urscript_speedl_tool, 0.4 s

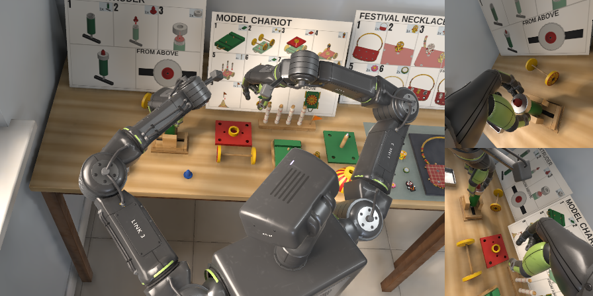R 166 931 838, 0 100 0, -70 0 72, 17, tips 15 25 124, 15 69 125, 6 44 74, -9 40 66, -21 39 59. L -61 1006 825, 1 100 0, 73 -1 -68, 41, tips 15 -19 124, 24 -75 126, 6 -75 126, -10 -41 62, -22 -40 56. Base. Camera 1132, 7 81 59, 100 -9 0

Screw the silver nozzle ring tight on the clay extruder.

speedl(in_tool([0.000, 0.000, 0.000, 0.00, 0.00, 0.00]), a=5) # right
rq_move(211) # right
set_thumb([0.000, 0.000, 0.000]) # right
set_index([0.000, 0.000, 0.000]) # right
set_middle([0.000, 0.000, 0.000]) # right
set_ring([0.000, 0.000, 0.000]) # right
set_little([0.000, 0.000, 0.000]) # right
speedl(in_tool([0.003, -0.002, -0.001, -0.01, 0.00, -1.80]), a=5) # left
rq_move(147) # left
set_thumb([0.000, 0.000, 0.000]) # left
set_index([0.000, 0.000, 0.000]) # left
set_middle([0.000, 0.000, 0.000]) # left
set_ring([0.000, 0.000, 0.005]) # left
set_little([0.002, 0.000, 0.003]) # left
set_base([0.000, 0.000, 0.000])
